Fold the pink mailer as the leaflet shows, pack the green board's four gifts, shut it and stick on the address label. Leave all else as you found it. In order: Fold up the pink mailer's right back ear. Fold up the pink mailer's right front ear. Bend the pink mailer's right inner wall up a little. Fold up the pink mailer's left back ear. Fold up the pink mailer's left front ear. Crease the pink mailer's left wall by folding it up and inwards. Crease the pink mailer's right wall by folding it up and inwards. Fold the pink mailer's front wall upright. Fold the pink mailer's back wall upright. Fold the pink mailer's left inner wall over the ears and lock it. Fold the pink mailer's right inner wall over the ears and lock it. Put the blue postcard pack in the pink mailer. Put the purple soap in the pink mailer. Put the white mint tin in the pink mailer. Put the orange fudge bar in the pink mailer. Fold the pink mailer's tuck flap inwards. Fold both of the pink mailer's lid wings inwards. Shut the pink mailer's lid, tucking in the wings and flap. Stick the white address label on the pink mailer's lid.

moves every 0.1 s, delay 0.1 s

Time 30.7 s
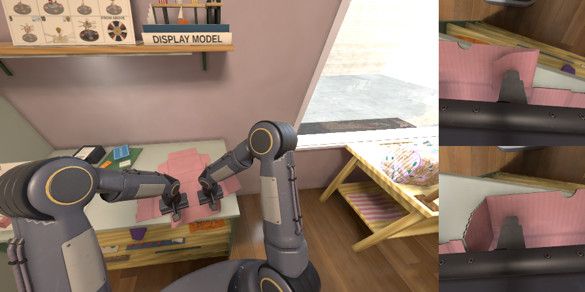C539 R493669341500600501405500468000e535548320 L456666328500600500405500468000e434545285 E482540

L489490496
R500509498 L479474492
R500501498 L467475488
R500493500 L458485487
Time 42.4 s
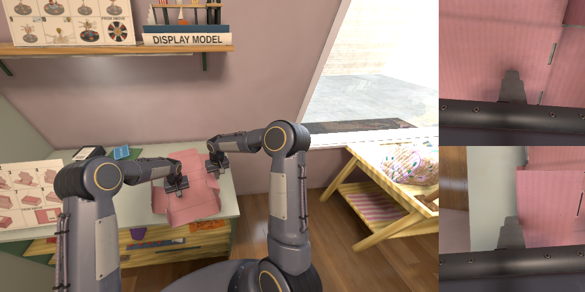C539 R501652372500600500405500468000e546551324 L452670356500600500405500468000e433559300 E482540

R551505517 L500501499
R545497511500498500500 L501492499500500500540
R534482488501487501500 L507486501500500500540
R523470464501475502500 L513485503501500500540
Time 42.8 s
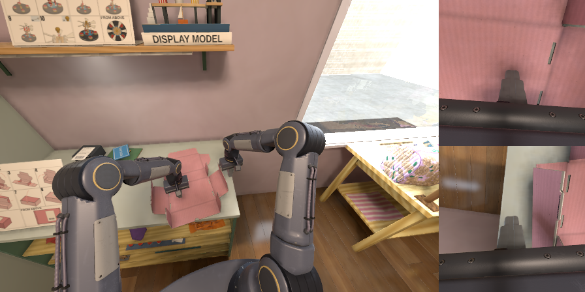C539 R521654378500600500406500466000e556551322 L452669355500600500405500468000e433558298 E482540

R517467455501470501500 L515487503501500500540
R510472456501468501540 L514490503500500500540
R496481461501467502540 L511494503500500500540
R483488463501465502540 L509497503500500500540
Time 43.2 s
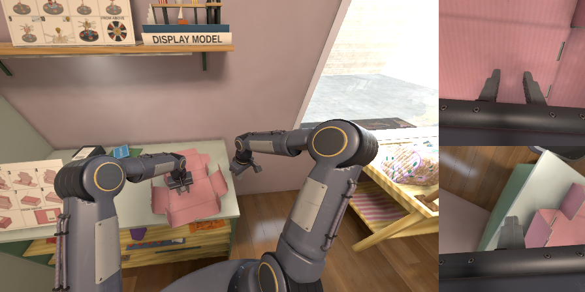C539 R528641361497600501428499431000e566540305 L458663357500600500405500468042e437557298 E482540

R475493465501464502540 L507499502500500499540
R472496467500465502540 L506500501500500499539
R469501472500464502540 L505500501
R468507481501465502540 L505500501
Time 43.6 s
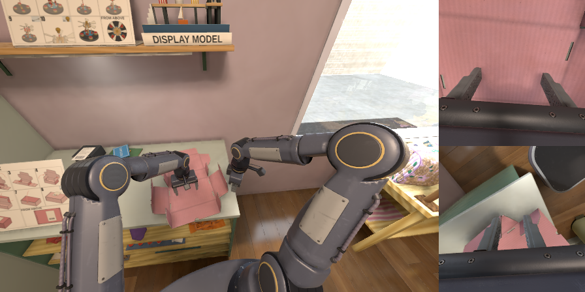C539 R519637346493600500474498403042e568537297 L462662358500600500405500468100e439558299 E482540

R465518493501465503535e492515532 L503500500
R465524503501468503500
R477517504500480502500
R492504501500494501500 L500499499
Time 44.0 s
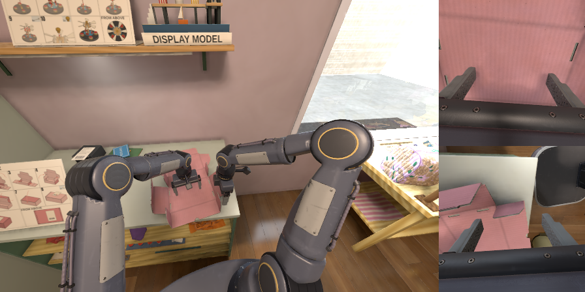C539 R504644343490599497527500404092e564542309 L463662359500600500405500468110e439558299 E482540

R500499499501499500500
hold
R500500499
hold
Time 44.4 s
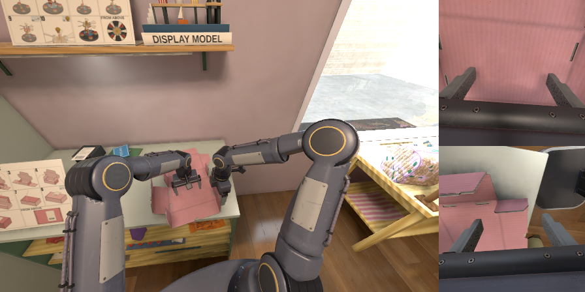C539 R502645343490599497533500405092e564543311 L463662359500600500405500468110e440558299 E482540

hold
L499500499
hold
hold
L500500499
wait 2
R500516499 L500510498
R499532500 L500520498
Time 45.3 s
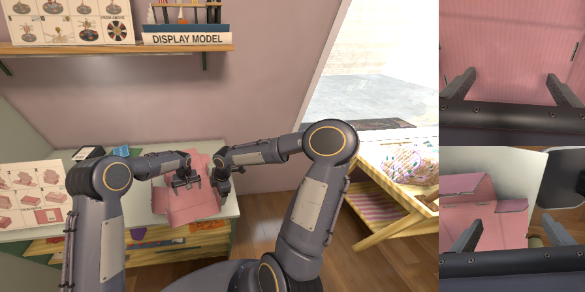C539 R502646343490599497532500405092e564543311 L463663359500600500405500468110e440558299 E482540

R499533501 L499520499
R499525500 L499515499
R500517499 L500512499
R500510501 L500515499
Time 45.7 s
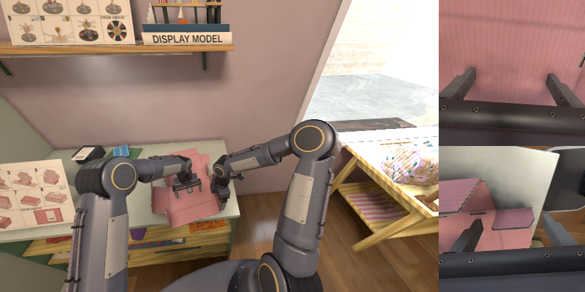C539 R502659343490599497532500405092e560548319 L463670359500600500405500468110e440561302 E482540

R498504505
R497499508 L500516499500501500500
R496491509
R496485510500500500495
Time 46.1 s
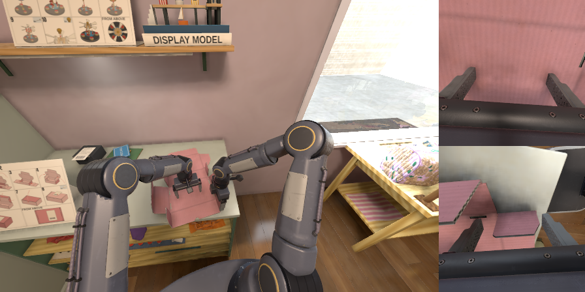C539 R502661346490599497532500405092e559551322 L463670360500600500405500468110e440562303 E482540

R496483512
R496484513500500500488
R494486516
R493488519500500500483
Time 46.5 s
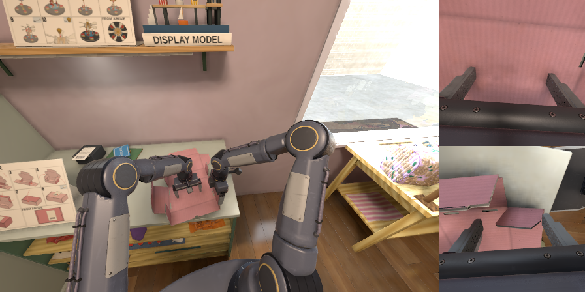C539 R500655351491599496532500405091e559550321 L463670360500600501405500468110e440562303 E482540

R493493522
R492498522
R492502523502500501500
R492505523 L500516498499500500500
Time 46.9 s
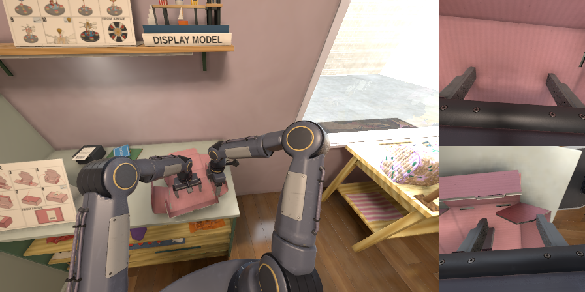C539 R497650358491599495533498405074e558552324 L463670360500600501405500468110e440562303 E482540

R493509522
R493511521
R495512517
R497511512 L500514498
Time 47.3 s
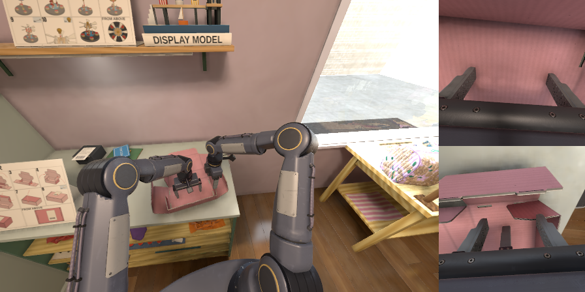C539 R494651367490599495532499405074e555556329 L463670360500600500405500468110e440562303 E482540

R499509506 L500507498
L500496498
R502505498 L500476498
L501456498501500500500
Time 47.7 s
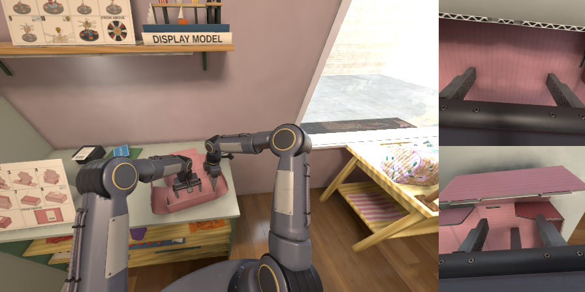C539 R493653370490599496532499405074e553558329 L463669359500600499405500468110e441561302 E482540

L503453493502500500500
L505462485504500501500
L508475474507500503500e500473471
L511488466509500504500e504474470
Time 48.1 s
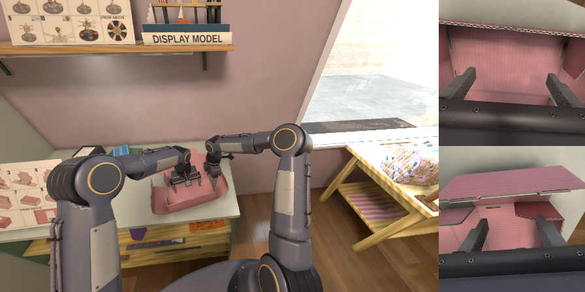C539 R493653370490599496532499405074e554558329 L464651356499600503405500468110e440551292 E482540

L512498466508500503500e509478474
L510504471507500502500
R501505498 L505504483504500501500
L502501494
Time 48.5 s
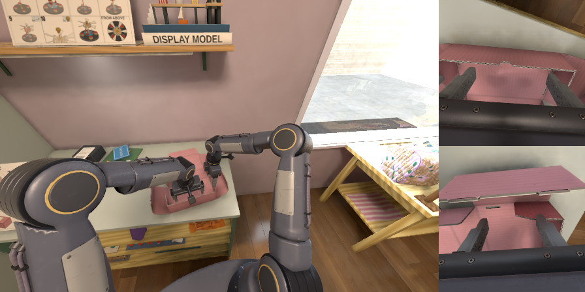C539 R493653370490599496532499405074e554558329 L469649342495599515405500468110e443541281 E482540

hold
L500500499
L500501499
L500507499
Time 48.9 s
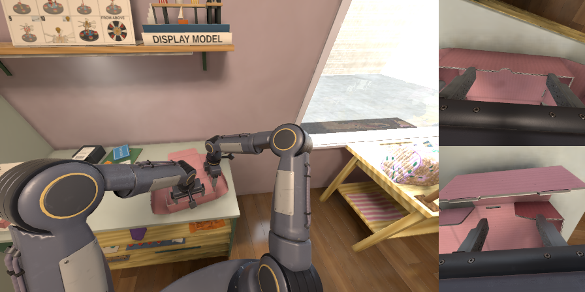C539 R493653370490599496532499405074e554558329 L469650341495599516405500468110e443540280 E482540

R501503499 L499513500
R499491504 L499510500
R496479511501500500518
R491480524 L499508499500500500500
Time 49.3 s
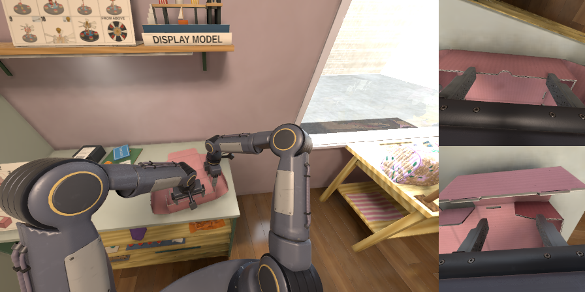C539 R493651371490599496532499405074e553558329 L469652341494598517405500468110e444541281 E482540

R488490535
R486498540
R486502539
R489511531 L499509499
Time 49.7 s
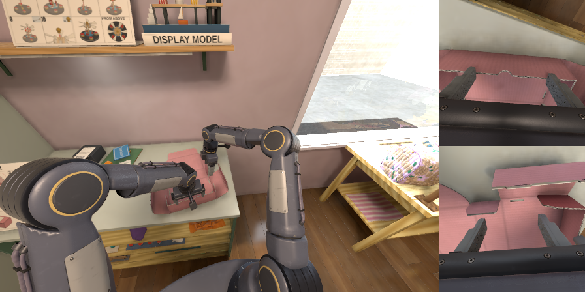C539 R488646385490599496532500405087e547564334 L469652341494598517405500468110e444541281 E482540

R493522520 L499511499
R496533510 L499513499
R499538501e499520510 L499516499
R502525495
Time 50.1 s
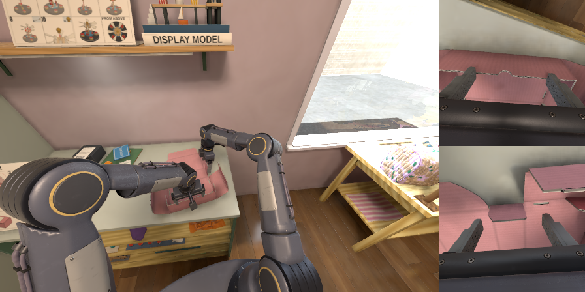C539 R485655395490599497533500405092e540574341 L469652341494598517405500468110e444541281 E482540

R503505492
R503491490
R504486488 L499516499499499500500
R505484485
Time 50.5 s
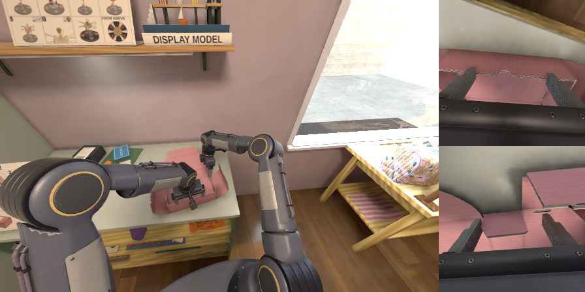C539 R486660392490599498532501405092e543574341 L469652342494598518405500468110e444541281 E482540

R506484482
R507486478
R508489477
R508492475
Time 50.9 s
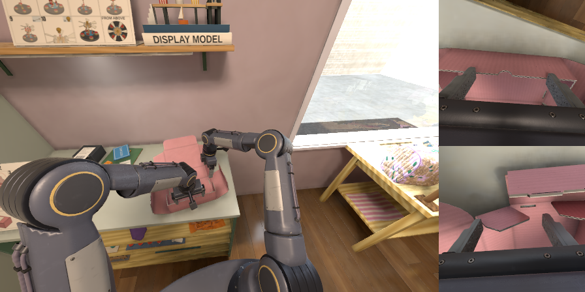C539 R488654387490599498532502405092e547567337 L469652342494598518405500468110e445541281 E482540

R509495475498500499500
R509498475495500498500 L500516497498500499500
R509500476493500498500
R508503478492499497500 L500516498499500500500
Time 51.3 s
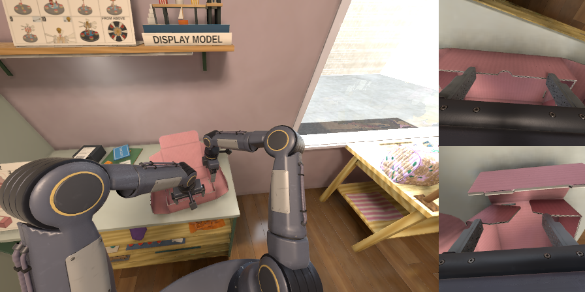C539 R491651377490599496532499405092e551561333 L469652342494598518405500468110e444541282 E482540

R507504480493499497500
R506505482495500498500
R506506484
R504509488501500501500 L500512498
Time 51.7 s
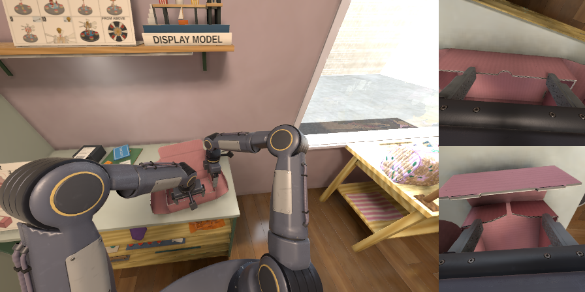C539 R493651370493599489533492406092e553560331 L469652342494598518405500468110e445541281 E482540

R502511491504500502500 L500509498
R501509492502500500500
hold
R501508495498500499500
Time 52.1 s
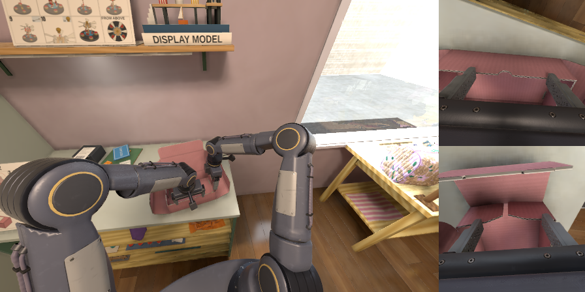C539 R494652367490599496533499405091e555557329 L469652341494598517405500468110e444541281 E482540

hold
L498505501
L491487501499500499500
R501509495500501499500 L480467502498500498460
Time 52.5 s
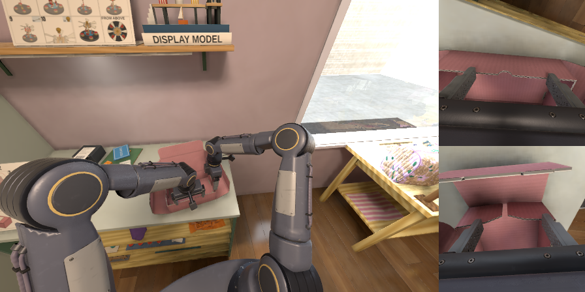C539 R494652367491599495533498406092e554557329 L469651341494599516405500468110e444541281 E482540

R501509496501501497500 L464462501497501496460
R501510496501500497500 L450469501495501495460
R500512496501500497500 L443476501494500494500
R500512497501500497500 L443478501494500494460
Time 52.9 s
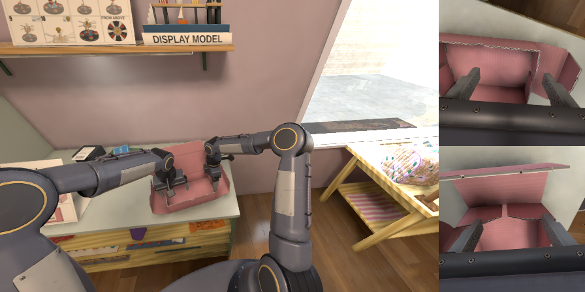C539 R494652367494600495533498406092e553556328 L451637342501599510405504468090e431538273 E482540

R500513497501501497500 L442484498495500494460
R501514497501501498500 L442491494497501493460
L443502488500501493460
L444511484502500492472
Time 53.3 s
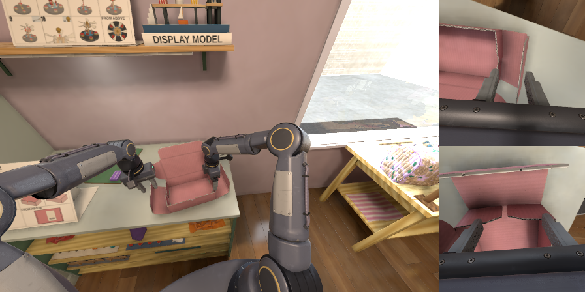C539 R494653367498600496533497406092e551556329 L426631341512599505406513469033e418540268 E482540

L452521486502500492500
L462530493503500492500
L480544503503500492500
L496554511503500493500
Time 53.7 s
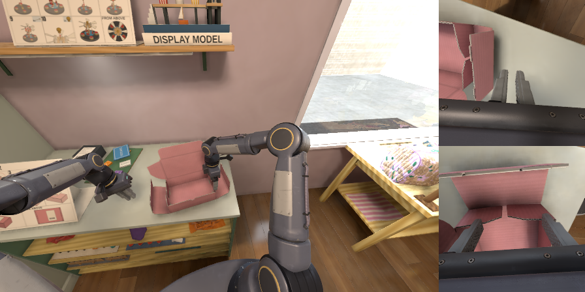C539 R494653367498600496533497406092e551556329 L407642337524597508408526469012e408544265 E482540

L509558513502500494500
L518553512502500494500
L525531510504500491500
L527506509505500486533
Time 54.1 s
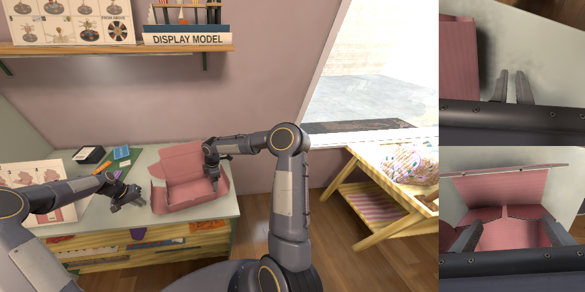C539 R495653367498600496533497406091e551556328 L412666342535593511412537471012e400557277 E482540

L521489506505500484500
L514481504505500485500
L514480505506499486500
L519484507505500487500
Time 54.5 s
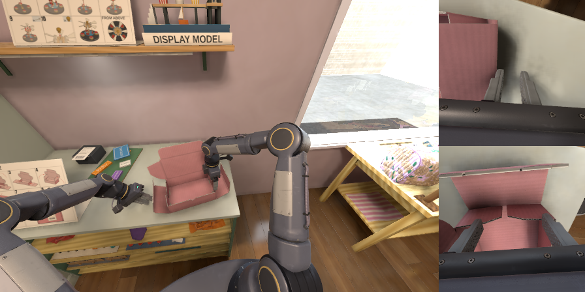C539 R495653367498600496533497406092e551556329 L420661345555582518423558474032e393562275 E482540

L526486508504500489500
L530486509503500492500
L529486509500500501500
L526488508497500509500
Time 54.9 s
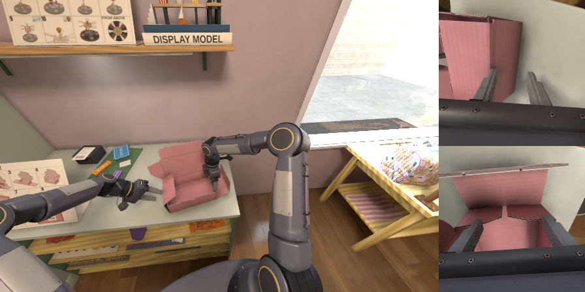C539 R495653367498600496533497406092e551556329 L431655348565572522431569477045e391564274 E482540

L516493505497500508500
L508497502
hold
L506501501500500500500
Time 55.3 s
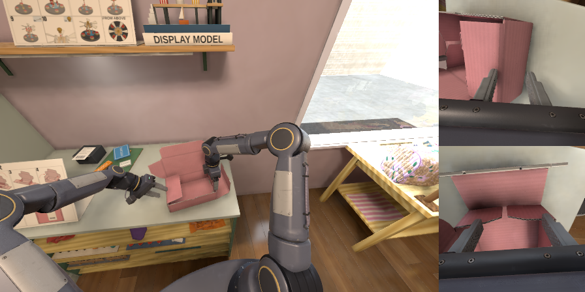C539 R495653367499600497533497406092e551556329 L435652350558579520425562475044e398558276 E482540

hold
R499514496
hold
hold
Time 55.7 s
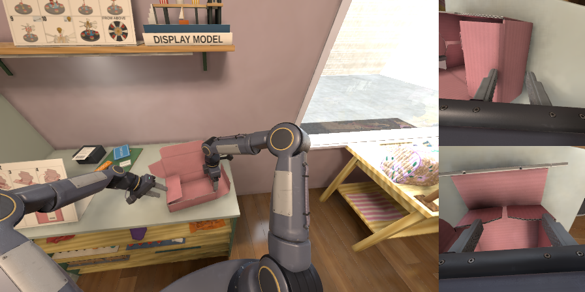C539 R495653367499600497533497406092e551556329 L435652350558579520425561475044e398558276 E482540

R499511496 L514502505496501510500
R499508496 L521504509492502522500
L523508508491502526500
R502509498500500500500 L510516503491500528500
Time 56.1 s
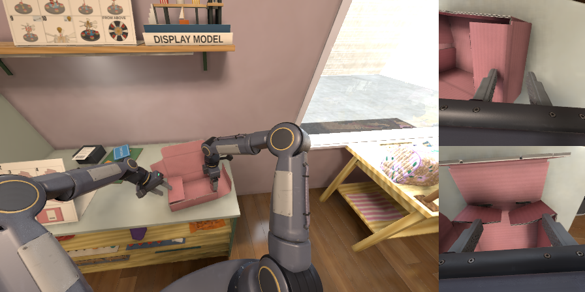C539 R494652366498600497532497405092e551556328 L440653352541590513414543473045e407554281 E482540

L499518499492500526500
L494518498495499524500
L491519501508498521500
L491518504521499518463
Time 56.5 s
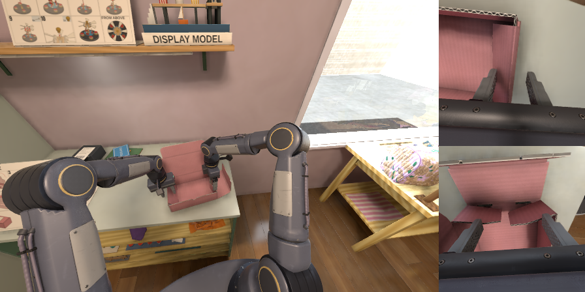C539 R494652366499600496532497405092e551556328 L440660353505600506405506470045e428551290 E482540

L492510505526499514500
L495503505527500511500
L496499505524500508500
L495497503517499506500
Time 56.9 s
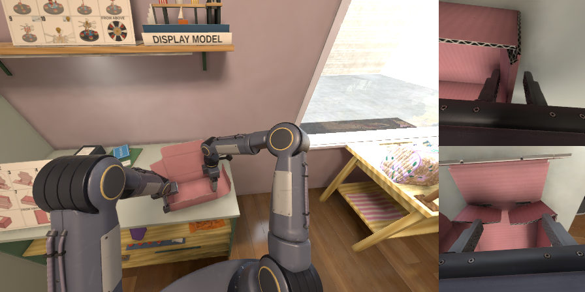C539 R494652366498600496532497405091e550556328 L439664355488590543404501470028e446546288 E482540

L493494502511499505500
L492495501506499503500
hold
hold
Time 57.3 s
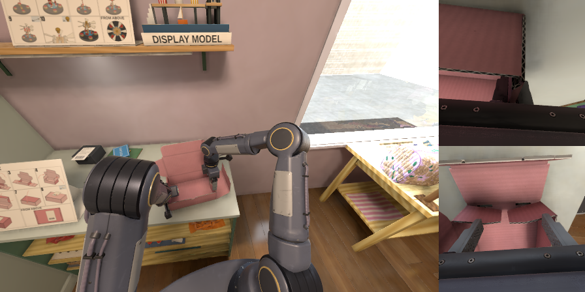C539 R493652366498600497532498405091e550556328 L438663356484583553404500471009e463547287 E482540

hold
hold
L494502501503498500496
L494506501
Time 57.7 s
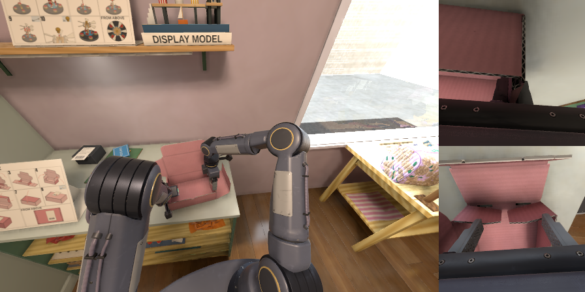C539 R493652366498600497532498405091e550556328 L438663356483583553404499471009e464547287 E482540

L494512501e515514511
L495516501503498501509
L495521500502498501500
L495526500
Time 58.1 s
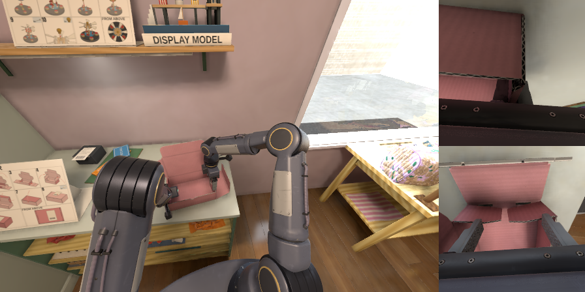C539 R493653367498600497532498405091e550556329 L438664357484583554404500471008e465549289 E482540

L495527500
L495522499500499500509
hold
hold
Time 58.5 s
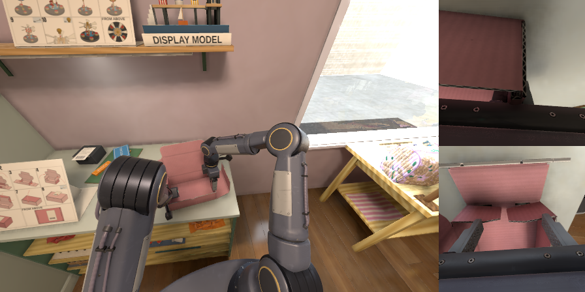C539 R493653367498600496532497405091e550556329 L438666357484583553404500471010e465550291 E482540

hold
hold
hold
hold
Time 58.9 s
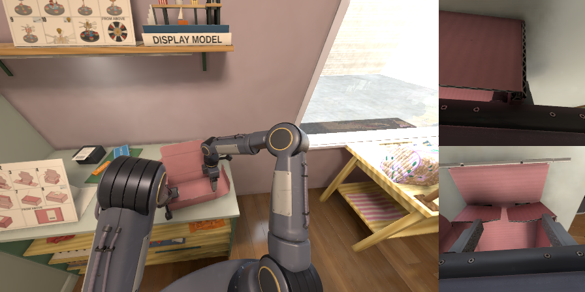C539 R493652367498600496532497405091e550556329 L438666357484583553404501471010e465550291 E482540

hold
hold
hold
R503483498500502501460 L496514500502499501500
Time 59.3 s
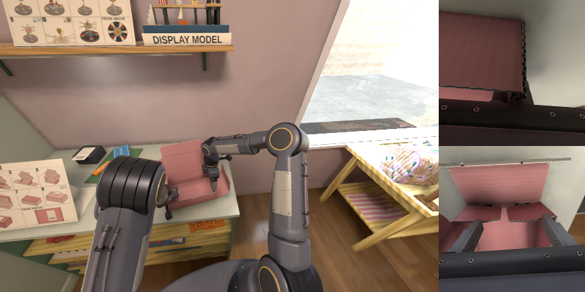C539 R493652367498600496532497405091e550556329 L438666356484583553404501471010e464550291 E482540

R504461499499508503460 L497510500
R504459500499520503460 L497509500
R506475500498532501460 L497508500
R507485501498539499460
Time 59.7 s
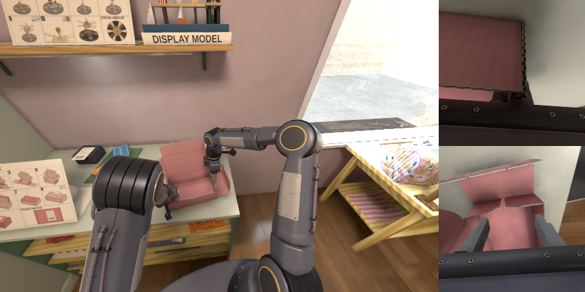C539 R496639366494600495510496401063e554551323 L438666356485584552404501471010e464549290 E482540

R508489500498540499460
R508490500498540499460e503492491
R508490500497541499500
R508490500497542499500
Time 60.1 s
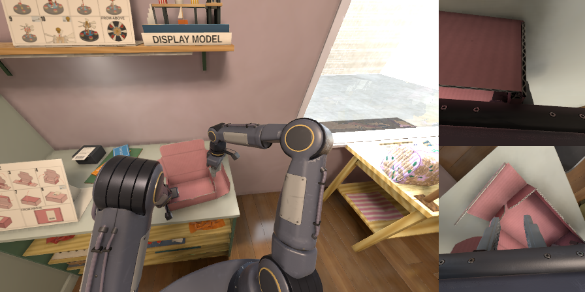C539 R499634367492600496451493413029e554546318 L438666356485584552404501471010e464549290 E482540

R508489500497541499500
R512491502497539499500
R518495504497534501500
R533502509497523504500
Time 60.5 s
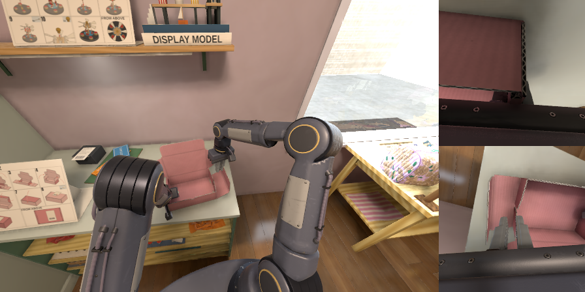C539 R504630368491600497410490457012e554543313 L438666356485584552404501471010e464549290 E482540

R547510513497511506500
R550519516497504508500
R543527516498500509500
R522541515498499509500
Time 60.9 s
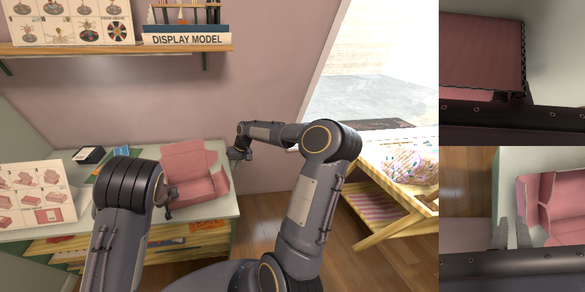C539 R524637374480598494406479473012e563544312 L438666356484584552404501471010e463549290 E482540

R502555513498500508500
R485562507498500507500 L497508500503500501500
R477558500498500506500
R472535494497500510500
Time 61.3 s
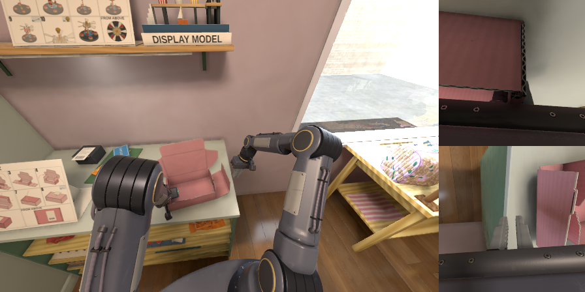C539 R524661378468594490410467474012e567556324 L438666355485584552404501471010e463549289 E482540

R472506492497500514533
R479489493496500516500
R485481494496500516500
R485481495496500515500
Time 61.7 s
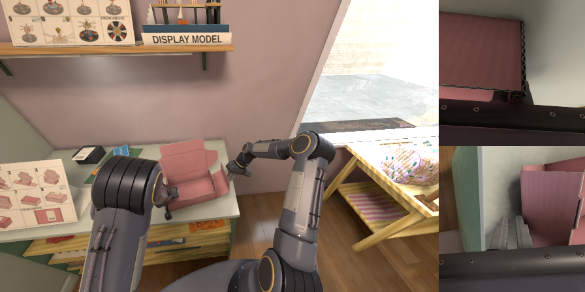C539 R514663376449585485419447476012e571565330 L438666355485584552404501471010e463549290 E482540

R479483493496500513500
R473486491496500511500
R469486490497500508500
R470486490501500499500
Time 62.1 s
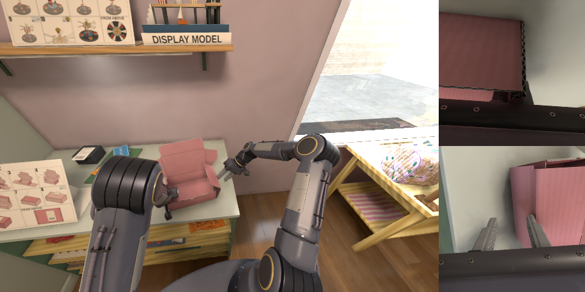C539 R504657373435573481430432480045e575567330 L438666355485584552404501471010e463549290 E482540

R474487491503500491500
R484492494503500492500
R488498493
hold
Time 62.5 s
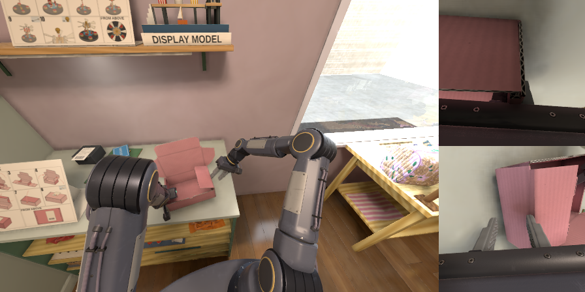C539 R498652372441579485424439479044e569561328 L437666355486584553404503471010e461549290 E482540

hold
hold
hold
hold
